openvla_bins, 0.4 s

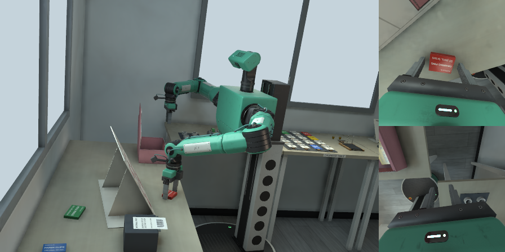R -133 -32 2326, -11 96 26, -28 -28 92, 36. L -85 298 1636, -12 96 26, 40 -19 90, 86. Base. Camera 737, 12 -96 -26

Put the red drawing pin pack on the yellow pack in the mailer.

128 128 128 128 128 128 83 128 128 128 128 126 127 131 128 128 128
